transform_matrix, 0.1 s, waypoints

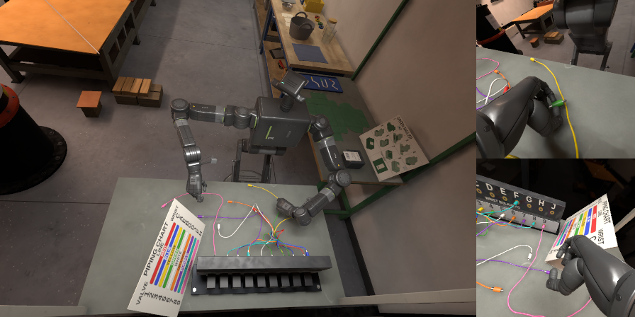R 404 -401 1053, 6 35 -93, 98 -17 0, 14, tips 18 27 106, 17 68 107, 7 43 74, -10 40 66, -21 40 59. L 367 78 863, -27 24 -93, 66 75 1, 2, tips 18 -34 106, 18 -58 107, 7 -44 67, -10 -40 60, -21 -40 54. Base. Camera 866 -398 2057, -56 14 -81, 3 99 15
right matrix: 0.163 0.985 0.063 0.404 0.919 -0.175 0.354 -0.401 0.359 0.000 -0.933 1.053; gripper: 0.014; thumb: 0.018 0.027 0.106; index: 0.017 0.068 0.107; middle: 0.007 0.043 0.074; ring: -0.010 0.040 0.066; little: -0.021 0.040 0.059
left matrix: -0.704 0.658 -0.265 0.367 0.613 0.753 0.241 0.078 0.358 0.008 -0.934 0.863; gripper: 0.002; thumb: 0.018 -0.034 0.106; index: 0.018 -0.058 0.107; middle: 0.007 -0.044 0.067; ring: -0.010 -0.040 0.060; little: -0.021 -0.040 0.054
base: 0.000 0.000 0.000

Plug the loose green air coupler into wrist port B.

right matrix: 0.168 0.983 0.069 0.404 0.918 -0.182 0.352 -0.401 0.359 0.004 -0.933 1.053; ring: -0.010 0.041 0.066
left matrix: -0.703 0.658 -0.270 0.367 0.613 0.753 0.239 0.078 0.360 0.003 -0.933 0.880; gripper: 0.000; thumb: 0.018 -0.038 0.103; index: 0.020 -0.051 0.104; middle: 0.007 -0.044 0.064; ring: -0.010 -0.041 0.057; little: -0.021 -0.040 0.053
